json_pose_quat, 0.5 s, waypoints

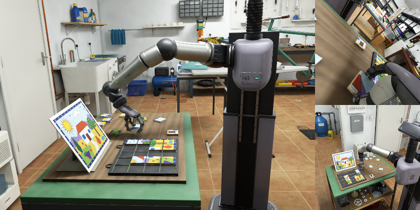R 339 -478 853, 0 -1 -100, 6 100 -1, 46, tips 13 10 105, 20 69 105, 5 69 105, -8 36 47. Base. Camera 1337 -6 1266, -91 -32 -27, -33 94 -4
{"arm": {"position": [0.339, -0.478, 0.853], "rotation": [0.002, -0.030, -1.000, 0.006], "gripper": 0.046, "thumb": [0.013, 0.010, 0.105], "index": [0.020, 0.069, 0.105], "middle": [0.005, 0.069, 0.105], "ring": [-0.008, 0.036, 0.047]}, "base": [0.000, 0.000, 0.000]}

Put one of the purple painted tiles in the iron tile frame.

{"arm": {"position": [0.366, -0.459, 0.866], "rotation": [0.009, -0.350, -0.936, 0.019], "gripper": 0.031, "thumb": [0.014, 0.022, 0.104], "index": [0.020, 0.063, 0.105], "middle": [0.005, 0.063, 0.104]}}
